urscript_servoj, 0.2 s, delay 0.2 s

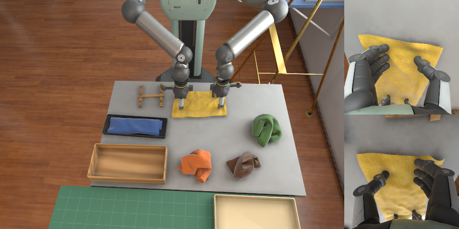R joints 108 3 -124 76 -63 27 -20, 582 -21 802, -4 -1 -100, -100 -7 4, 52, tips 0 -36 145, 23 34 147, 0 34 147, -23 34 147. L joints 107 27 -118 90 -71 16 -24, 569 173 804, -3 1 -100, 100 7 -3, 52, tips 0 36 145, 23 -34 147, 0 -34 147, -23 -34 147. Torso joints 607. Base. Camera 1346 13 1870, -54 -6 -84, -5 100 -4
servoj([1.8870, 0.0442, -2.1578, 1.3260, -1.1021, 0.4718, -0.3522]) # right
rq_move(149) # right
set_thumb([0.000, -0.036, 0.145]) # right
set_index([0.023, 0.034, 0.147]) # right
set_middle([0.000, 0.034, 0.147]) # right
set_ring([-0.023, 0.034, 0.147]) # right
servoj([1.8665, 0.4637, -2.0666, 1.5728, -1.2308, 0.2793, -0.4143]) # left
rq_move(149) # left
set_thumb([0.000, 0.036, 0.145]) # left
set_index([0.023, -0.034, 0.147]) # left
set_middle([0.000, -0.034, 0.147]) # left
set_ring([-0.023, -0.034, 0.147]) # left
set_torso([0.607])
set_base([0.000, 0.000, 0.0000])

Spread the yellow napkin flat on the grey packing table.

servoj([1.8772, 0.0426, -2.1599, 1.3243, -1.0971, 0.4642, -0.3505]) # right
rq_move(147) # right
set_thumb([0.000, -0.037, 0.145]) # right
set_middle([0.000, 0.035, 0.147]) # right
servoj([1.8562, 0.4638, -2.0692, 1.5710, -1.2239, 0.2713, -0.4147]) # left
rq_move(148) # left
set_base([0.000, 0.000, 0.0002])
